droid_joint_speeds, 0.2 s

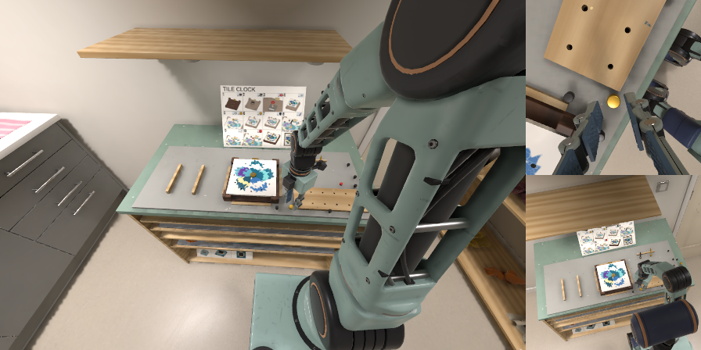R joints -7 12 3 134 -1 34 59, 356 51 925, 0 0 -100, -75 -66 0, 31. Torso joints 358. Base. Camera -3 140 1491, 65 4 -76, 6 -100 0

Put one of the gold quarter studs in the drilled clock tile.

[-0.02, 0.18, -0.01, 0.04, -0.02, -0.23, 0.02, 0.78, 0.000, 0.000, 0.000, 0.00]
